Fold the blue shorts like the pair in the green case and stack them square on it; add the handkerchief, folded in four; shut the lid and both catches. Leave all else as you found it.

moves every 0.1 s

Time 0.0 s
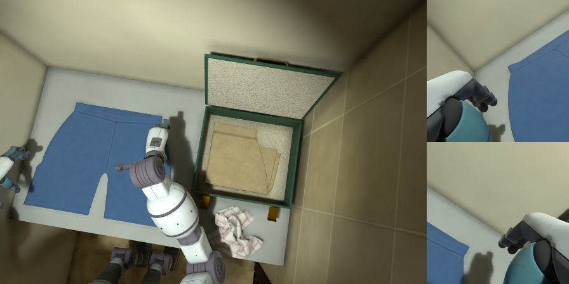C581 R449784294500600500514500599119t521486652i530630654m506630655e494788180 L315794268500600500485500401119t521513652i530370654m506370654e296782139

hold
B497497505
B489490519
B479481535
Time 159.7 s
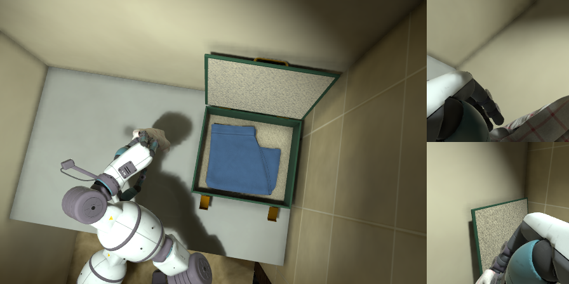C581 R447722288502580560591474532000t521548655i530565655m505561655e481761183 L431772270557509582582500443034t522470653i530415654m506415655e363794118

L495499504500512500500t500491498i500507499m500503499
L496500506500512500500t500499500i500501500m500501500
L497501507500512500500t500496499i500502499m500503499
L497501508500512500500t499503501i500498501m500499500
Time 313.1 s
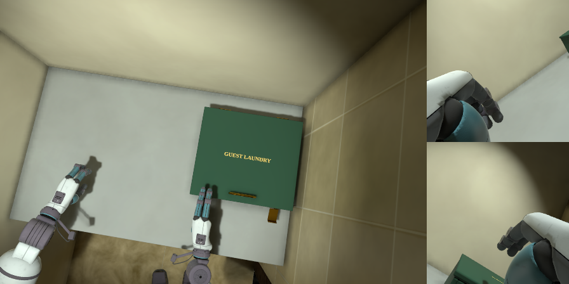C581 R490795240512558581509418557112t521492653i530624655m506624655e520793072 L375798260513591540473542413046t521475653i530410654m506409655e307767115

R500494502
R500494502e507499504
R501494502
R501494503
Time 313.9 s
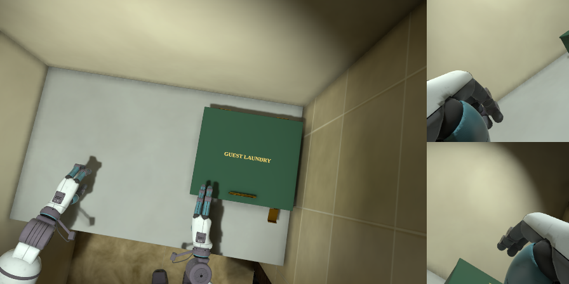C581 R490791242512558581509418557112t521492653i530624655m506624655e524793076 L375798260512591540474542413046t521475653i530410654m506409655e307767115

R501496503
R501495504
R500495504
R500496504
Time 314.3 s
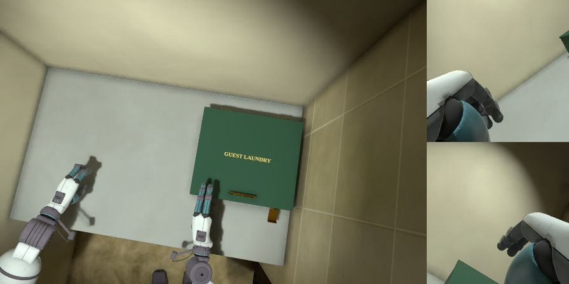C581 R491789243512558581509418557113t521491653i530624655m506624655e525793078 L375798260512591540473542413046t521475653i530410654m506409655e307767115

R501496505
R501496505
R501497504
Rt501506502
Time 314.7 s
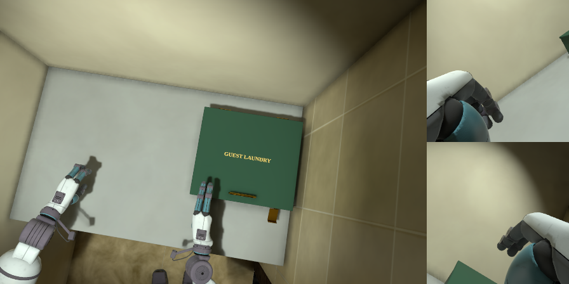C581 R491788245512558580509419557117t521486651i530624655m506624655e526793080 L375798260512591540473542413046t521475653i530410654m506409655e307767115

Rt501508503
Rt501509503
Rt500511503
R501499503t500511503
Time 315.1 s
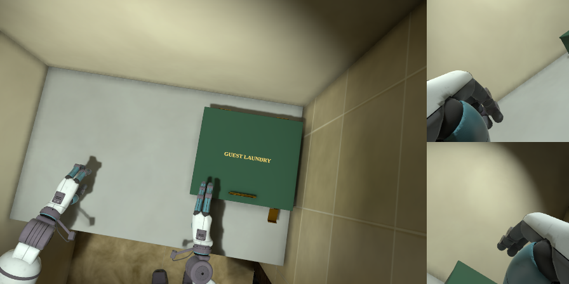C581 R491788244512558580509419558116t521488652i530624655m506624655e526793080 L375798260513591540473542413046t521475653i530410654m506409655e307767115

R501499505t500511503
R501499506t501512503
R501499506502500499500t501514503
R502499506t501515503
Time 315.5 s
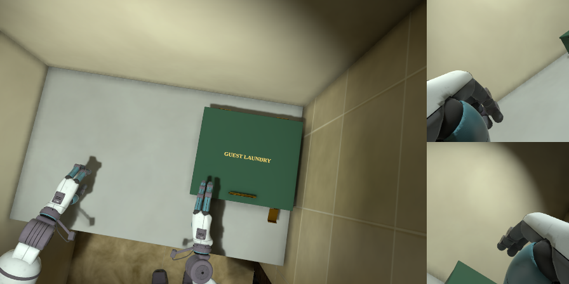C581 R491788245512559580509419558116t521488652i530624655m506624655e527793081 L375798260512591540473542413046t521475653i530410654m506409655e307767115

R502499507t501515503
R502498507t501516503
R502498508t501518504
R502499508503500500500t501519504
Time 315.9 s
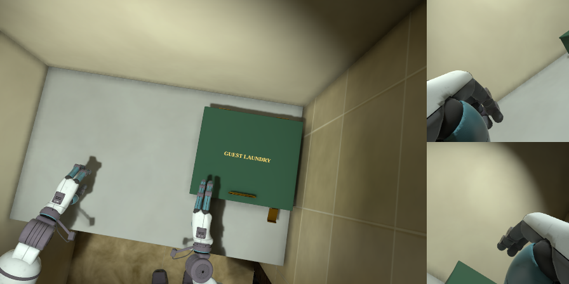C581 R491787246512559580508419558117t522486652i530624655m506624655e527793082 L375798260512591540474542413046t521475653i530410654m506409655e307767115

R502499508t501521504
R503498506
R503498505t498520503
hold
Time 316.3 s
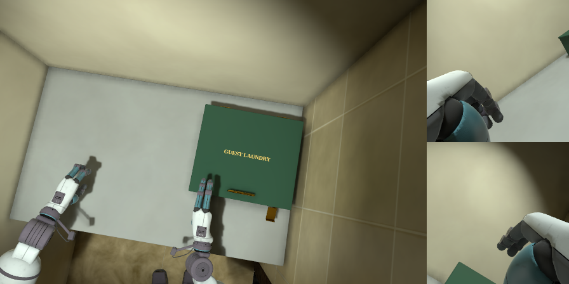C581 R491787247512558580509419558113t524491653i530624655m506624655e526793083 L375798260513591540474542413046t521475653i530410654m506409655e307767115

hold
Rt496518503
hold
R502501499t497513502
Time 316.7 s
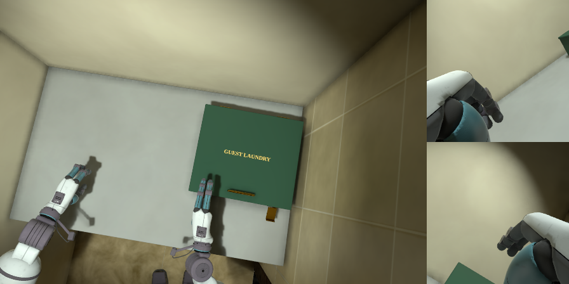C581 R491787247512558580509419558104t522499655i530624655m506624655e527793083 L375798260513591540474542413046t521475653i530410654m506409655e307767115

R502502491t498507501e494500486
R504503481503501499500t498503501e492499475
R508504471503503499500t500495499e489497466
R516506470502505499500t501489498e488497464
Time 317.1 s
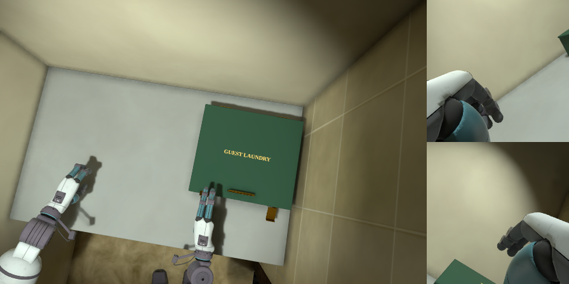C581 R493788240514557581509418556101t520503656i530624655m506624655e525792073 L376799260513591540473542413046t521475653i530410654m506409655e307767115

R525506477501507499500t502489498e489497471
R531509483500507500500e494496477
R534507487501506500500e498495481
R535509487500506500500e501494483
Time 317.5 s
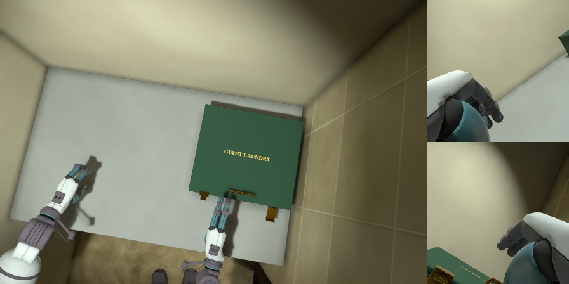C581 R507792231522556580515417554112t521492654i530624655m506624655e523790063 L375798260513591540473542413046t521475653i530410654m506409655e307767115

R535509487500506500500e503494485
R535507489500506500500
R535510490500506500500
R535510492500506500500
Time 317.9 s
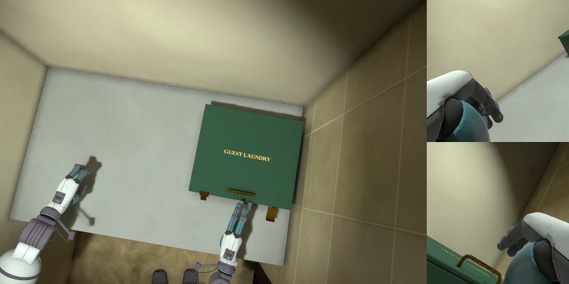C581 R523795226528556578519417552112t521492654i530624655m506624655e524788057 L375798260513591540473542413046t521475653i530410654m506409655e307767115

R535511493500507500500e501498494
R535511494500507500500
R535512495500506499500
R534512495500506500500
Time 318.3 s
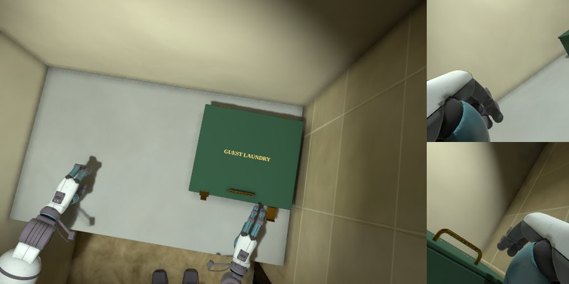C581 R538801224535556575524417550112t521492654i530624655m506624655e525787055 L375798260513591540474542413046t521475653i530410654m506409655e307767115

R535514495500506500500
R535515496500506500500e504499501 L500500500
R534515496500506500500e505499503
R529512497500506500500e503500504
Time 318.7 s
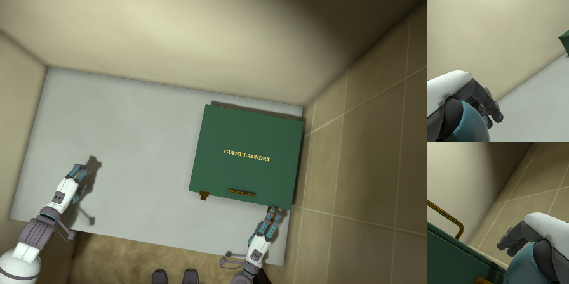C581 R553807222541556572528417548112t521492654i530624655m506624655e526787055 L375798260513591540473542413046t521475653i530410654m506409655e307767115

R521511498500505500500
R512506499
hold
hold
R500500500
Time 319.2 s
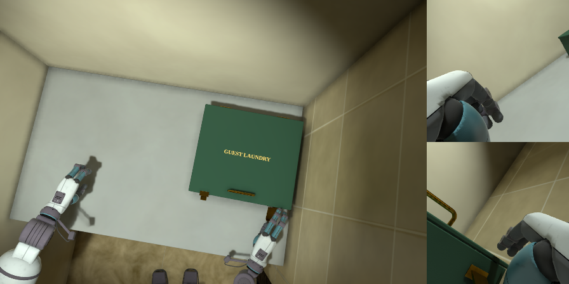C581 R558809221543555571530417547112t521492654i530624655m506624655e527787056 L375798260513591540474542413046t521475653i530410654m506409655e307767115

hold
R501500502
R502502506499500500500
R503503510
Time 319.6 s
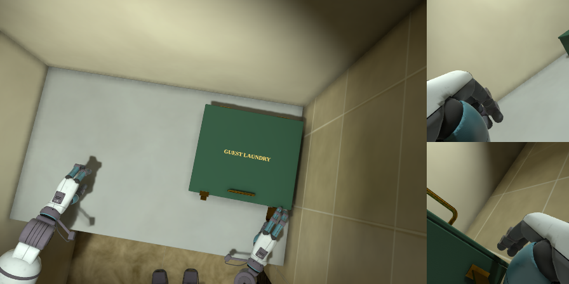C581 R558809223543556571530417547112t521492654i530624655m506624655e527787057 L375798260512591540473542413046t521475653i530410654m506409655e307767115

R504504512498500500500
R505503512
R505501512
R504500512
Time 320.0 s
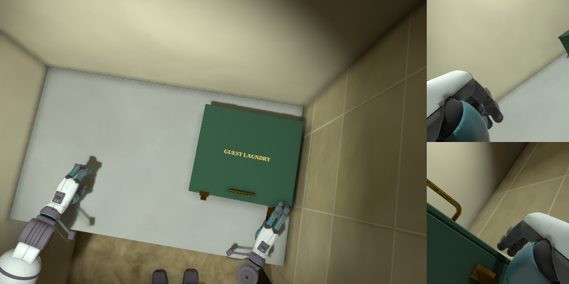C581 R560811228543557570530418549112t521492654i530624655m506624655e528789062 L375798260512591540473542413046t521475653i530410654m506409655e307767115

R504500512
R504499511
R502499506499500500500
hold
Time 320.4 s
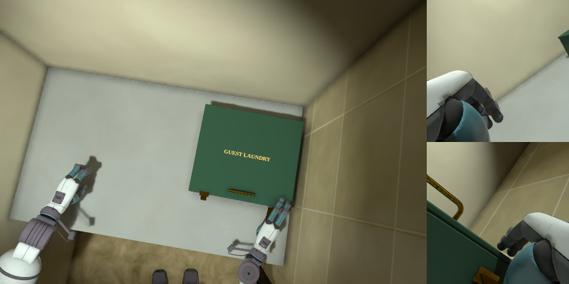C581 R561811231543558569530418550115t521489653i530624655m506624655e528789066 L376798260512591540473542413046t521475653i530410654m506409655e307767115

hold
Rt501504501
hold
R501497502t501505501
R501495501501500500500
R500493501t501505501
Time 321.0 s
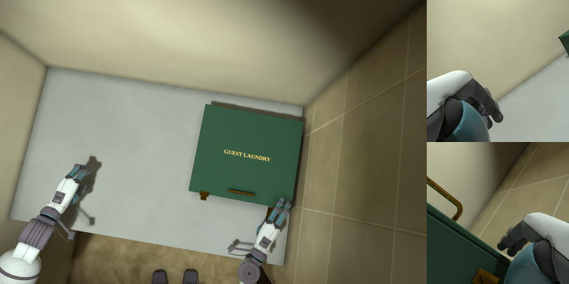C581 R561810232543558569530418549114t521490653i530624655m506624655e528789066 L375798260512591540473542413046t521475653i530410654m506409655e307767115

R500493501501500501500
R500493502
R500493501t502507502
R500493501t503508502
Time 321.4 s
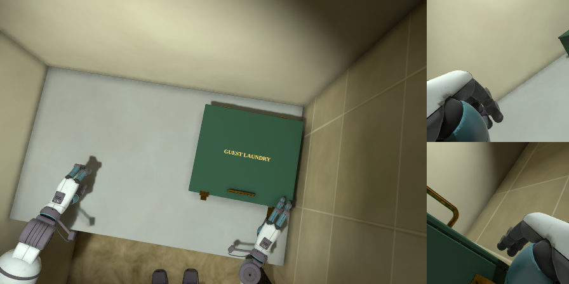C581 R561808231543558570530418549116t519488652i530624655m506624655e529789065 L376798260512591540473542413046t521475653i530410654m506409655e307767115

R500493500t504510503
R500493499t504511503
R500494499t504512503
R500494499t504512503
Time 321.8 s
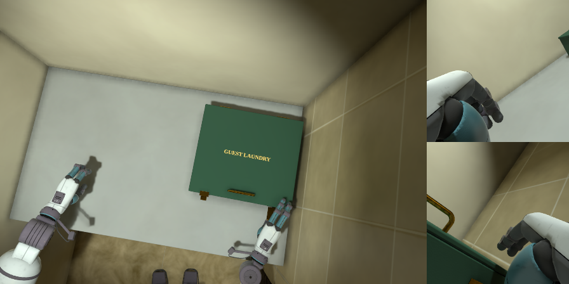C581 R561805230543558570530418549115t520489652i530624655m506624655e529789064 L375798260513591540473542413046t521475653i530410654m506409655e307767115

R500494499t505512503
R500494500
R500495499
R500494499t502504501e502499499
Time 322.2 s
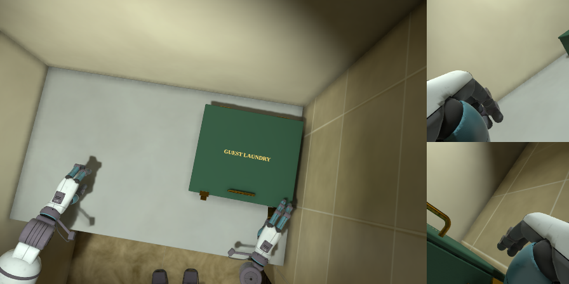C581 R561803229543558570530418549106t523497654i530624655m506624655e530788063 L375798260513591540474542413046t521475653i530410654m506409655e307767115

R500494499t502502501e502499499
R500495500t501499500e502500499
R500495500t500497500e501500500
R499494500t499497499e501500500
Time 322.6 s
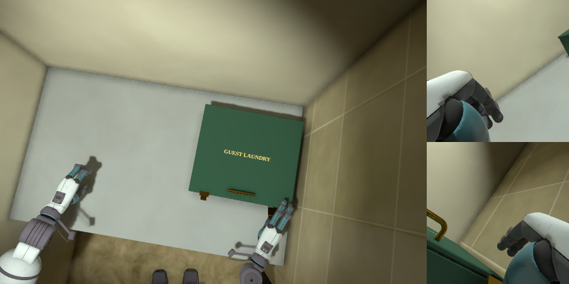C581 R561801229543558570530418549106t524497655i530624655m506624655e531788062 L376799260512591540473542413046t521475653i530410654m506409655e307767115

R499492500t498495499e502499500
R500495499t498496499e502499499
R500494500e502499500
R500494500e503499500
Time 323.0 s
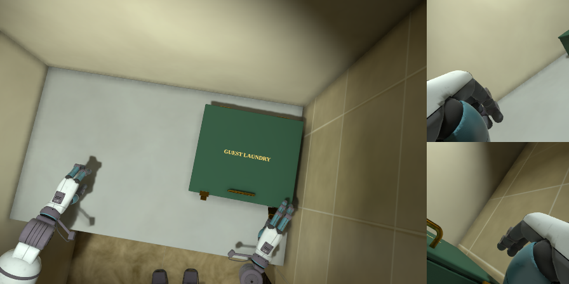C581 R561798229543557570530418549111t522492654i530624655m506624655e532787062 L375798260512591540474542413046t521475653i530410654m506409655e307767115

R500494500e503499500
R500494501e503499500
R500493502e503499502
R500495501e503499501
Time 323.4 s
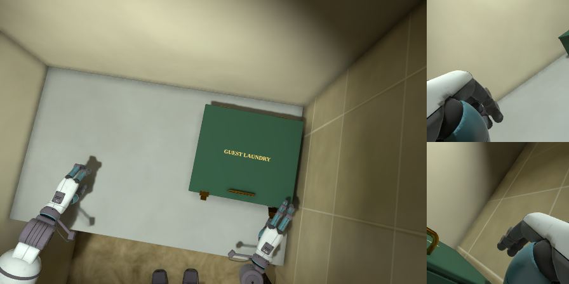C581 R561795229543557570530418549112t522492653i530624655m506624655e533787063 L375798260512591540474542413046t521475653i530410654m506409655e307767115

R501496501e503499501
R501495502t499500500e503500502
R500493502e504499503
R500495502
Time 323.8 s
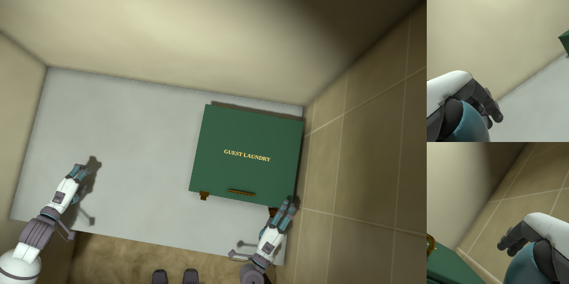C581 R561794230543557570530418549112t521491653i530624655m506624655e535787063 L375798260512591540474542413046t521475653i530410654m506409655e307767115

R500493503
R501496502
R501496503t501501500
R500495504
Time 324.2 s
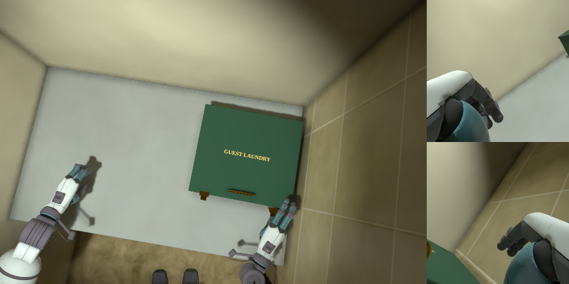C581 R561792231543557570531418549112t521491653i530624655m506624655e536786064 L375798260512591540473542413046t521475653i530410654m506409655e307767115

R500495504
R500495503
R501496503
R501497503
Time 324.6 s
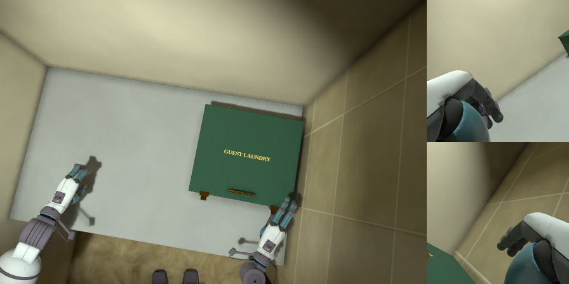C581 R561790232543557570530418549112t521492653i530624655m506624655e537786066 L375798260512591540473542413046t521475653i530410654m506409655e307767115

R501496504
R501496505
R501496505
R501498506
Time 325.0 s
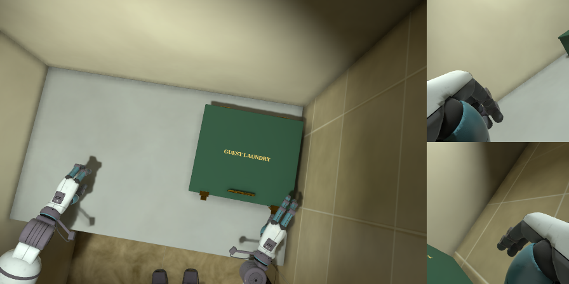C581 R562788234543558570531418549116t520487652i530624655m506624655e539786067 L376798260512591540473542413046t521475653i530410654m506409655e307767115

R501498506t501506502
R501499505t502509503
Rt503511503
Rt504513504
